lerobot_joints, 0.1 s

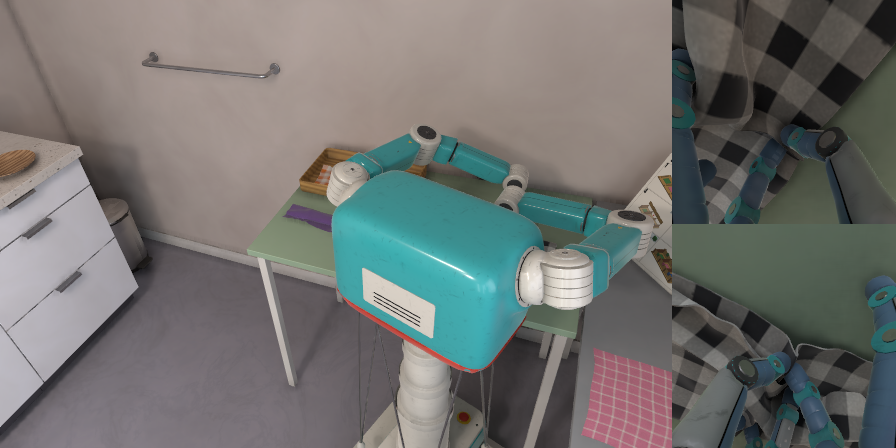R joints 76 25 -79 104 70 -84 5, 373 -22 29, 8 1 -100, 1 100 2, 0, tips 0 -3 123, 75 0 122, 0 8 124, -75 0 122. L joints 87 19 -93 72 94 -70 -18, 477 19 14, -2 -1 -100, -6 100 -1, 0, tips 0 6 123, 77 0 121, 0 -7 123, -77 0 121. Torso joints 421. Base. Camera -736 -462 1095, 55 56 -62, 66 -75 -9
{"right_j1.pos": 75.5, "right_j2.pos": 24.8, "right_j3.pos": -79.4, "right_j4.pos": 104.4, "right_j5.pos": 70.2, "right_j6.pos": -84.3, "right_j7.pos": 5.5, "right_grip.pos": 0, "right_thumb_x.pos": 0.0, "right_thumb_y.pos": -2.7, "right_thumb_z.pos": 122.8, "right_index_x.pos": 75.0, "right_index_y.pos": 0.0, "right_index_z.pos": 121.9, "right_middle_x.pos": 0.0, "right_middle_y.pos": 8.4, "right_middle_z.pos": 123.6, "right_ring_x.pos": -75.2, "right_ring_y.pos": 0.0, "right_ring_z.pos": 122.1, "left_j1.pos": 87.2, "left_j2.pos": 19.3, "left_j3.pos": -92.5, "left_j4.pos": 72.1, "left_j5.pos": 93.9, "left_j6.pos": -69.5, "left_j7.pos": -17.7, "left_grip.pos": 0, "left_thumb_x.pos": 0.0, "left_thumb_y.pos": 6.4, "left_thumb_z.pos": 123.1, "left_index_x.pos": 77.4, "left_index_y.pos": 0.0, "left_index_z.pos": 120.9, "left_middle_x.pos": 0.0, "left_middle_y.pos": -6.9, "left_middle_z.pos": 123.1, "left_ring_x.pos": -77.1, "left_ring_y.pos": 0.0, "left_ring_z.pos": 121.1, "t1.pos": 421.2, "forward.pos": 0.0, "left.pos": 0.0, "turn_left.pos": 0.0}

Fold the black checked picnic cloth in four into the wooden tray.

{"right_j1.pos": 75.5, "right_j2.pos": 24.8, "right_j3.pos": -79.3, "right_j4.pos": 104.4, "right_j5.pos": 70.3, "right_j6.pos": -84.3, "right_j7.pos": 5.4, "right_grip.pos": 0, "right_thumb_x.pos": 0.0, "right_thumb_y.pos": 19.3, "right_thumb_z.pos": 106.6, "right_index_x.pos": 75.9, "right_index_y.pos": 0.0, "right_index_z.pos": 122.1, "right_middle_x.pos": 0.0, "right_middle_y.pos": -23.6, "right_middle_z.pos": 98.4, "right_ring_x.pos": -75.1, "right_ring_y.pos": 0.0, "right_ring_z.pos": 122.2, "left_j1.pos": 87.0, "left_j2.pos": 19.1, "left_j3.pos": -92.6, "left_j4.pos": 71.8, "left_j5.pos": 93.9, "left_j6.pos": -69.4, "left_j7.pos": -17.9, "left_grip.pos": 0, "left_thumb_x.pos": 0.0, "left_thumb_y.pos": -15.4, "left_thumb_z.pos": 107.3, "left_index_x.pos": 75.4, "left_index_y.pos": 0.0, "left_index_z.pos": 121.9, "left_middle_x.pos": 0.0, "left_middle_y.pos": 24.4, "left_middle_z.pos": 97.5, "left_ring_x.pos": -75.3, "left_ring_y.pos": 0.0, "left_ring_z.pos": 121.7, "t1.pos": 421.0, "forward.pos": 0.0, "left.pos": 0.0, "turn_left.pos": 0.0}
